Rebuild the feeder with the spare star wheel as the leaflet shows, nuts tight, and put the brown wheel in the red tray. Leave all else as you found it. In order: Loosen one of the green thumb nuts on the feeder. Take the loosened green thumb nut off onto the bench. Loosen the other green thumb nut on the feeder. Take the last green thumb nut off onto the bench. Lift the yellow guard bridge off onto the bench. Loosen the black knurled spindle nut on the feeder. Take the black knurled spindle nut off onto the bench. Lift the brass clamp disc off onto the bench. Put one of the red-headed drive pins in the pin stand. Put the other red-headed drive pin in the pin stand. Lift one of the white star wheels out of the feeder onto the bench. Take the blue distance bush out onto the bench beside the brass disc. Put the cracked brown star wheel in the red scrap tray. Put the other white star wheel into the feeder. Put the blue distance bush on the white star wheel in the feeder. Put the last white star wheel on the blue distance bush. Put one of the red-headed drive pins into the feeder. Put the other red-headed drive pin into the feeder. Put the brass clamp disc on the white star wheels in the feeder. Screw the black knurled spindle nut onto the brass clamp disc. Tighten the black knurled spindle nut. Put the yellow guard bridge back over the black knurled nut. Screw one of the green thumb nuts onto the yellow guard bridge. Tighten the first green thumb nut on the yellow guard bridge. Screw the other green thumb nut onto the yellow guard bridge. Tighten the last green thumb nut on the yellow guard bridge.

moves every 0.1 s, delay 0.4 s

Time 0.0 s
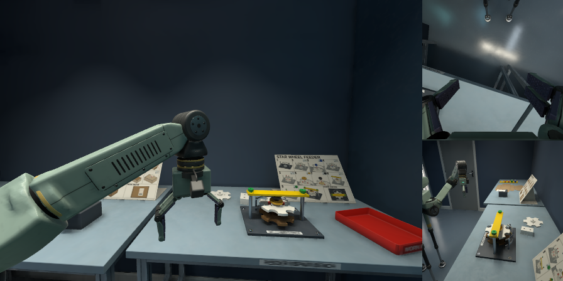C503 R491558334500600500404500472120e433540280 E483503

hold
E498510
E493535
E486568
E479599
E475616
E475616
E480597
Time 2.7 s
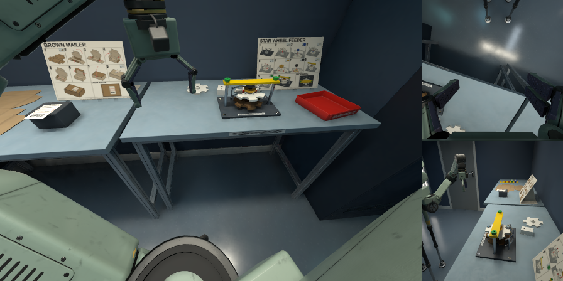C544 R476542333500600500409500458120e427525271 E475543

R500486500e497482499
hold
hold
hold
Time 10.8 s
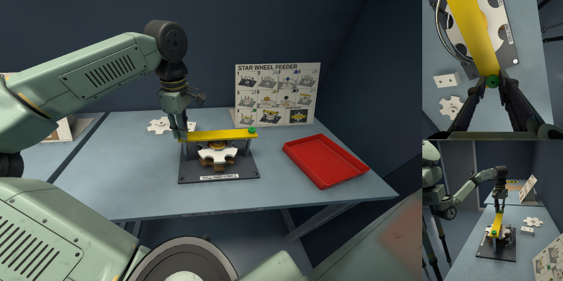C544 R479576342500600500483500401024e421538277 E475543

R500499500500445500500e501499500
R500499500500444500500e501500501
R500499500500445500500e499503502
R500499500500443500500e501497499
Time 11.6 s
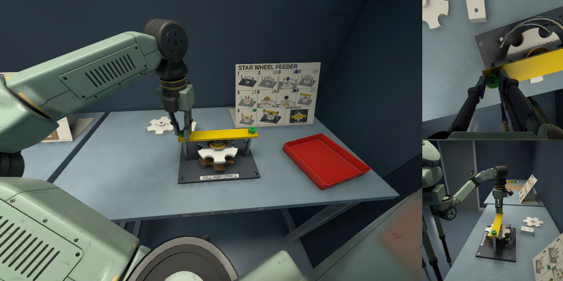C544 R479575342500600500599500489024e421538277 E475543

R500499500500444500500e500500501
R500499500500444500500e499503502
R500499500500444500500e501497498
R500499500500445500500e502495497
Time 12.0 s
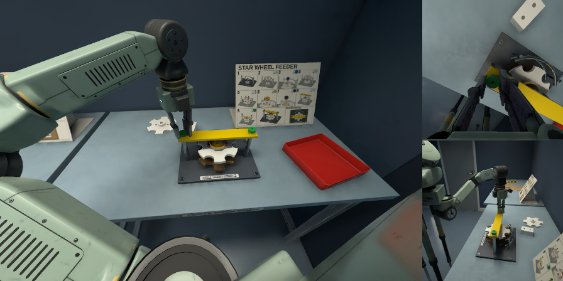C544 R479575342500600500576500565024e421537276 E475543

R500499500500446500500e504489493
R500499501500458500500
R500499501500478500500
hold
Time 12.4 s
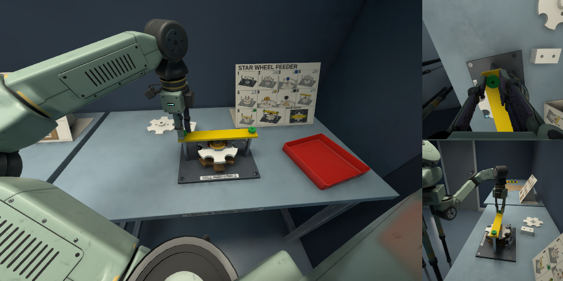C544 R479575342500600500504500600024e421537276 E475543

hold
R500500500500500500500
hold
hold
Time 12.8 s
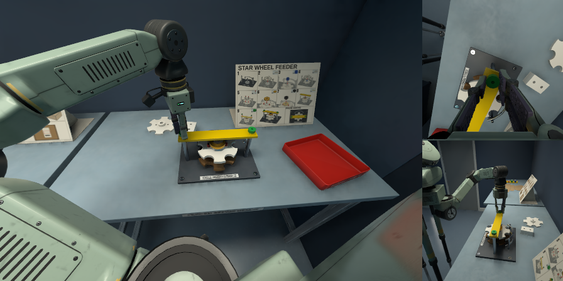C544 R479575342500600500456500590024e423532274 E475543

hold
R500500501500523500510
R500499501500546500500
R500499501500556500500e491529520
R500500500500555500500
R500501500500556500500
R500500500500556500500e498513509
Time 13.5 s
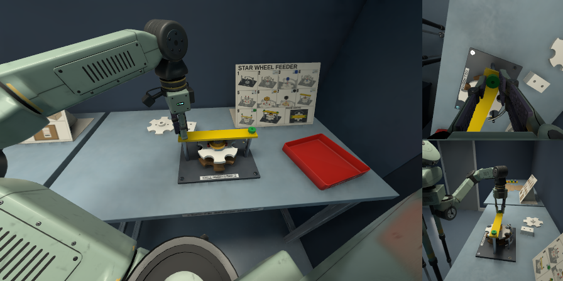C544 R479576342500600500467500594026e422534274 E475543

R500500500500556500500e500500500
R500500500500555501500e501494496
R500500500500556500500e500500501
R500500500500556500500e500501501
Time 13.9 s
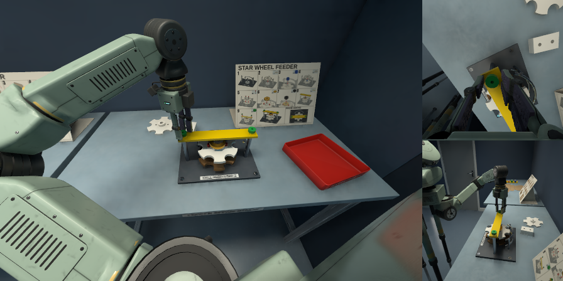C544 R479575342500600500546500589035e419546282 E475543

R500500500500556500500e500498498
R500500499500556500500e500501501
R500500500500556500500e500501501
R500500501500556500500e500499499
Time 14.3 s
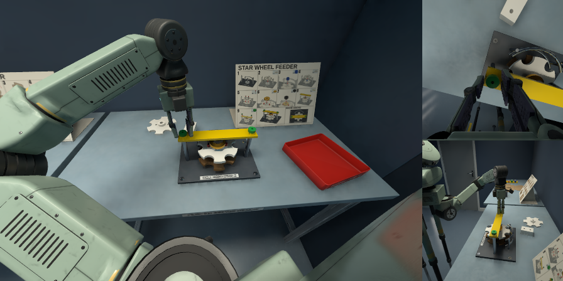C544 R479575342500600500596500527035e419546282 E475543

R500500500500556500500e500502501
R500500500500555500500e500501501
R500501500500556500500e500498498
R500500500500555500500e500497498
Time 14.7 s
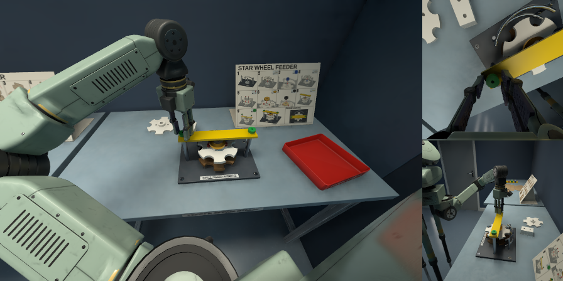C544 R479575342500600500586500449035e419546283 E475543

R500499500500556500500e500499499
R500500500500555500500e500500500
R500500500500556500500e500501501
R500500500500556500500e500500500
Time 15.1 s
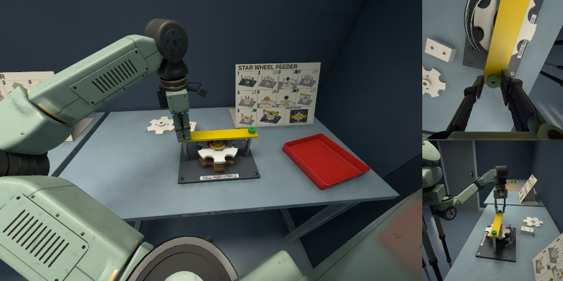C544 R479575342500600500522500402035e419546282 E475543

R500500500499555500500e500500500
R500500500499556500500e500501501
R500500500500557500500e500500500
R500500500500556500500e500500500
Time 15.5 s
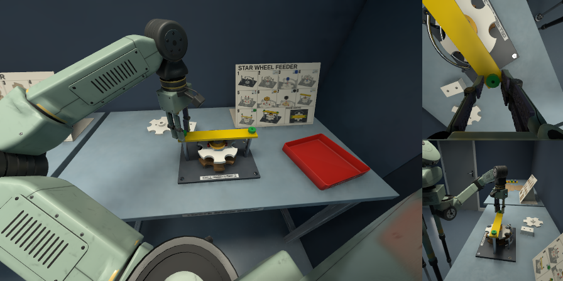C544 R479575342500600500443500418035e419546282 E475543

R500500500500554500500e499504502
R500500500500552500500
R500500500500534500500
hold
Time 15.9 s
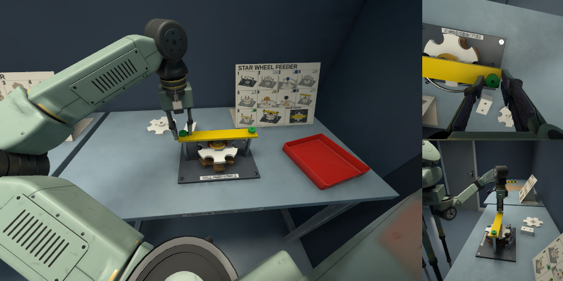C544 R479575342500600500401500486035e419546282 E475543

hold
R500500500500500500500
hold
hold
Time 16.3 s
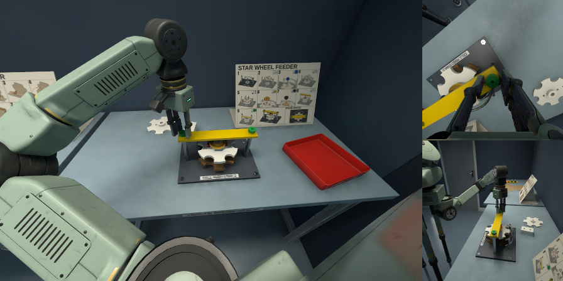C544 R479575342500600500414500551035e419550285 E475543

R500500500500477500465
R500500500500454500500e503476484
R500499500500444500500
R500499499500444500500
R499499500500444500500e505480486
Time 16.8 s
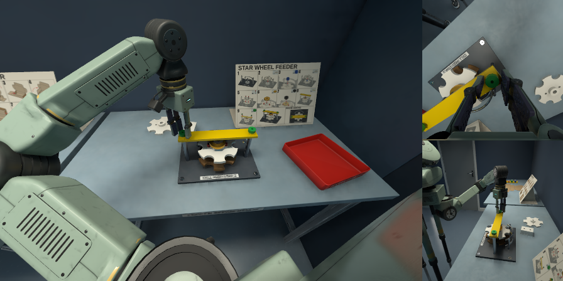C544 R479575342500600500414500551035e419550285 E475543

R500499500500444500500e503489493
R500499500500445500500e501496498
R500499500500444501500e500501501
R500499500500444501500e500502502
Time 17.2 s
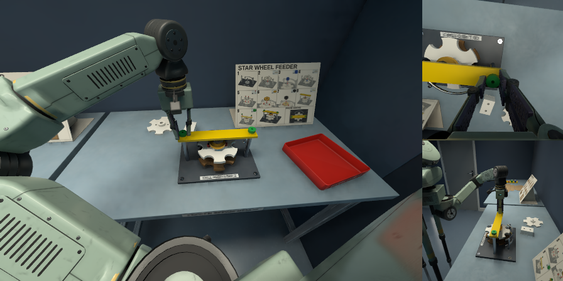C544 R479575342500600500404500472025e420540279 E475543

R500499500500445500500e501498499
R500499500500444500500e501497498
R500499500500444500500e500499500
R500499500500444500500e500499500
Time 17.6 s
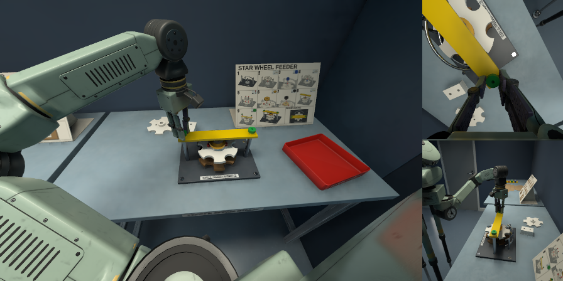C544 R479575342500600500454500411025e421537277 E475543

R501499500500444500500e501499500
R501499500500444500500e500502502
R501499501500444500500e500503503
R500499501500444500500e500500501
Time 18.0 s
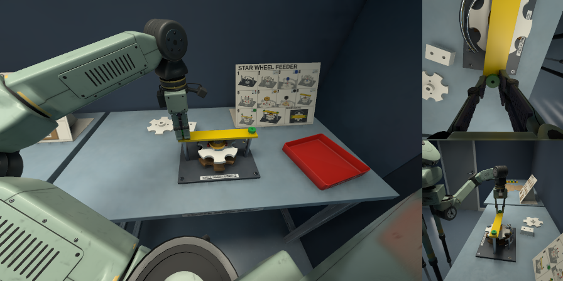C544 R479576342500600500533500406025e421537276 E475543

R500499501500445500500e501499500
R500499501500445500500e501498500
R500499501500444500500e501497499
R500499501500443500500e501498500
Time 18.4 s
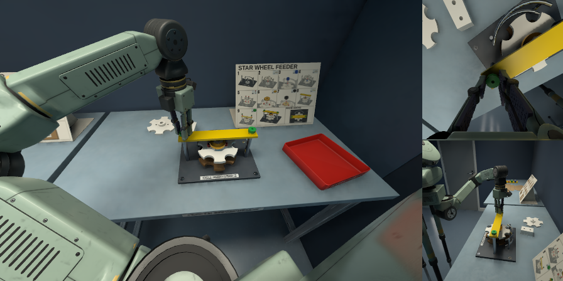C544 R479575342500600500592500460025e421537277 E475543

R500499501500444501500e500501502
R500499501500444501500e500502503
R500499501500444501500e501500501
R500499501500445501500e501498500
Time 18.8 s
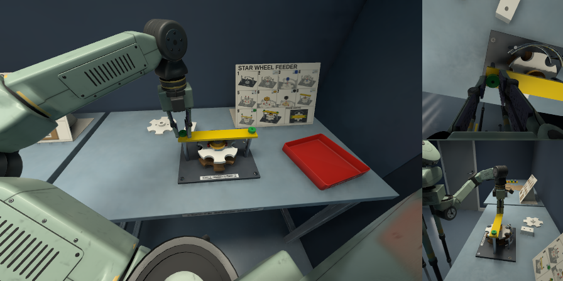C544 R479575342500600500592500539024e421537276 E475543

R500499501500444501500e502497500
R499499501500444501500e503492496
R499499501500449500500
R499499501500467500500
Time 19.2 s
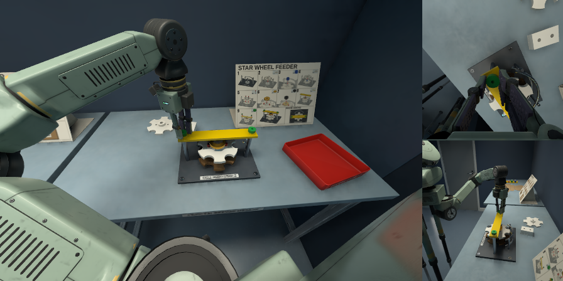C544 R479575342500600500535500594024e421537277 E475543

hold
hold
hold
R500500500500500500500
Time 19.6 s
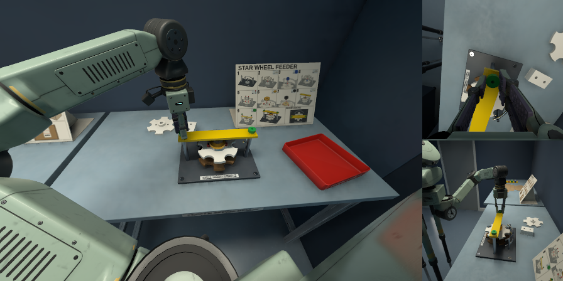C544 R479575342500600500461500592025e422534275 E475543

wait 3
R499500500500523500510
R499499501500546500509
R499499501500554500500e491529520
R500499500500555500500
R500501500500556501500
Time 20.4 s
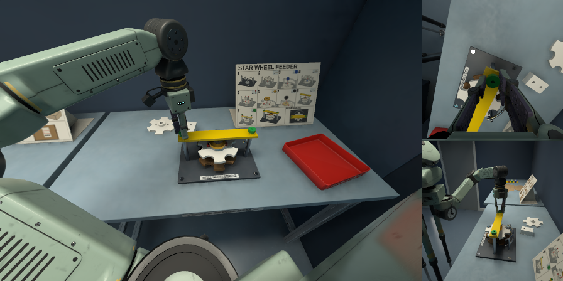C544 R479575342500600500456500590024e423532273 E475543

R500501500500557501500e498512509
R500500500500556500500e501499500
R500499499500556500500e501494496
R500500500500556500500e500501501
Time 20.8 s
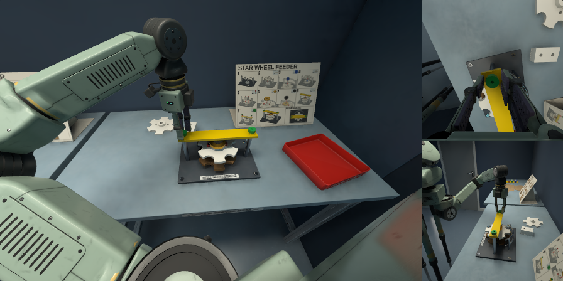C544 R479575342501600500526500597034e420543280 E475543

R500500500500555500500e500501501
R500500500500555500500e501498499
R500500500500556500500e500501501
R500500500500556500500e500501501
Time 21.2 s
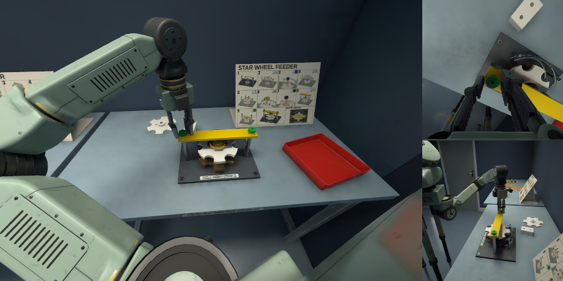C544 R479575342500600500589500546034e419545282 E475543

R500500500500555500500e500498499
R500500500500556500500e500501501
R500500500500556500500e500501501
R500500500500555500500e500499499
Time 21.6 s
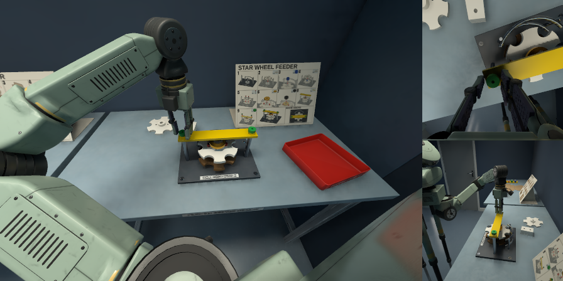C544 R479575342500600500594500467034e419546282 E475543

R500500500500555500500e500499499
R500500500500557500500e500499499
R500500500500555500500e500500500
R500500500500555500500e500501501
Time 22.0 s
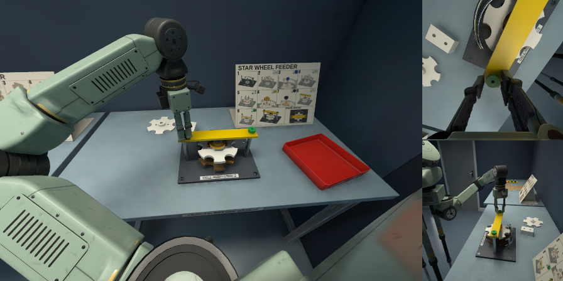C544 R479575342500600500540500408034e419546283 E475543

R500500500500556500500e500501501
R500500500500555500500e501500501
R500500500500555500500e501500501
R500500500500555500500e501499501
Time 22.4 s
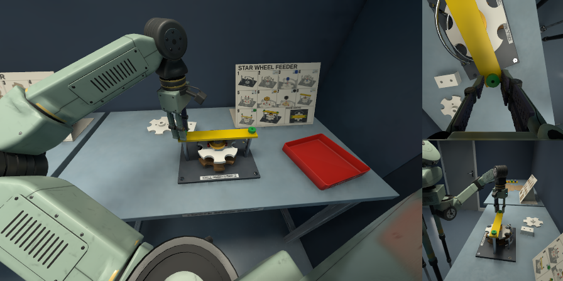C544 R479575342500600500462500408034e419546282 E475543

R500500500500556500500e501499501
R500500500500555500500e500504504
R500500500500553500500
R500500500500532500500
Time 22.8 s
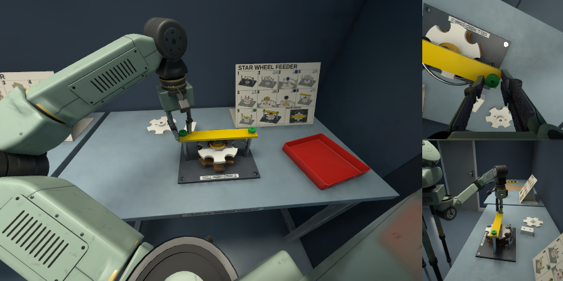C544 R479575342500600500406500465034e419546282 E475543

R500501500500512500500
hold
hold
R500500500500477501466e502486491
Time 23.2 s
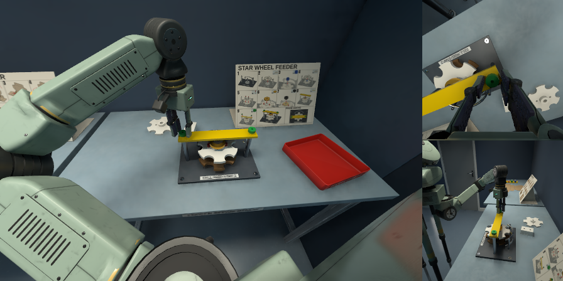C544 R479575342500600500410500543034e419549284 E475543

R500500500500454500500
R500499500500445500500
R500499500500445500500e506471481
R499500501500445500500e505478486
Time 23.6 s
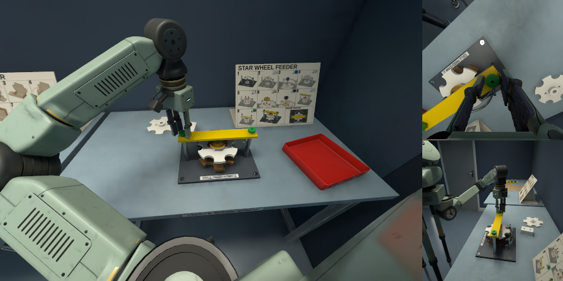C544 R479575342500600500415500553034e418551286 E475543

R499500500500444500500e503489493
R499500500500445500500e501498498
R499500500500443500500e500502501
R500500500500444500500e501498499
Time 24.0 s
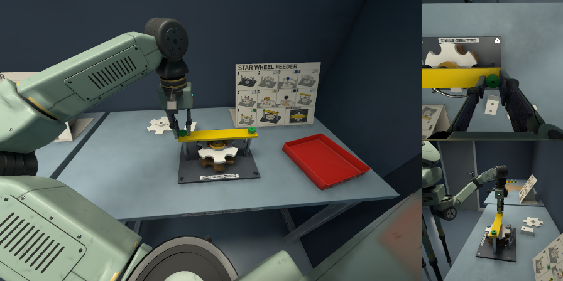C544 R479575342500600500401500483025e420540279 E475543

R500500500500445500500e501497498
R500500500500445500500e500500500
R500500500500445501500e499503502
R500500500500444501500e500501501
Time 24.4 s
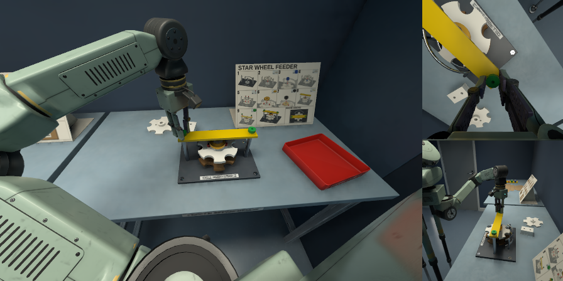C544 R479575342500600500445500416025e421537277 E475543

R500500500500444500500e500500500
R500500500500444500500e499501501
R500500500500445500500e499503502
R500500500500444500500e501497498
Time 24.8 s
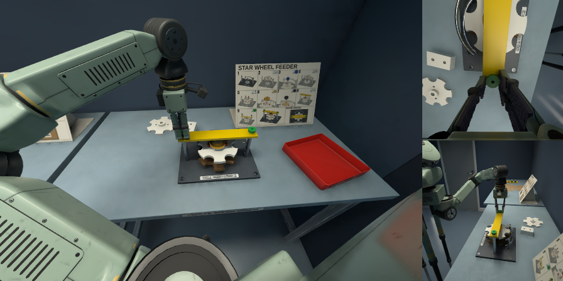C544 R479575342500600500523500403025e421537277 E475543

R500500500500445500500e501497498
R500500500500445500500e500500500
R500500500500443500500e501500501
R500500501500443501500e501499500
